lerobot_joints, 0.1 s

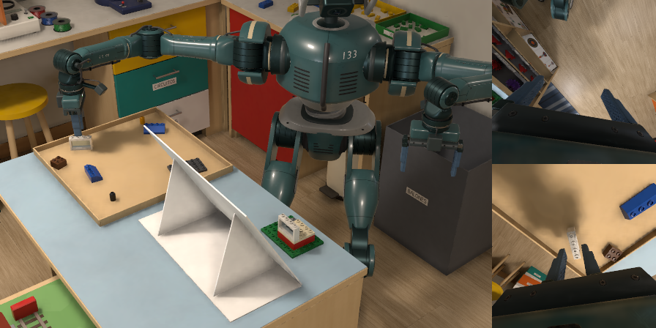R joints 103 101 -93 75 -95 99 -131, 272 -684 73, 0 0 -100, 97 25 0, 29. L joints 110 65 -96 116 -77 97 -129, 393 282 131, 0 0 -100, 0 100 0, 110. Torso joints 271. Base. Camera 1854 100 1079, -82 -15 -55, -18 98 0
{"right_j1.pos": 102.9, "right_j2.pos": 100.8, "right_j3.pos": -92.9, "right_j4.pos": 75.3, "right_j5.pos": -94.7, "right_j6.pos": 98.7, "right_j7.pos": -130.6, "right_grip.pos": 27, "left_j1.pos": 110.3, "left_j2.pos": 64.8, "left_j3.pos": -96.1, "left_j4.pos": 115.5, "left_j5.pos": -76.9, "left_j6.pos": 97.4, "left_j7.pos": -128.8, "left_grip.pos": 100, "t1.pos": 271.0, "forward.pos": 0.0, "left.pos": 0.0, "turn_left.pos": 0.0}

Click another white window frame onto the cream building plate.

{"right_j1.pos": 101.1, "right_j2.pos": 100.9, "right_j3.pos": -95.3, "right_j4.pos": 75.2, "right_j5.pos": -93.6, "right_j6.pos": 95.1, "right_j7.pos": -130.4, "right_grip.pos": 27, "left_j1.pos": 110.3, "left_j2.pos": 64.8, "left_j3.pos": -96.1, "left_j4.pos": 115.5, "left_j5.pos": -76.9, "left_j6.pos": 97.4, "left_j7.pos": -128.8, "left_grip.pos": 100, "t1.pos": 271.0, "forward.pos": -0.2, "left.pos": -0.1, "turn_left.pos": 0.0}
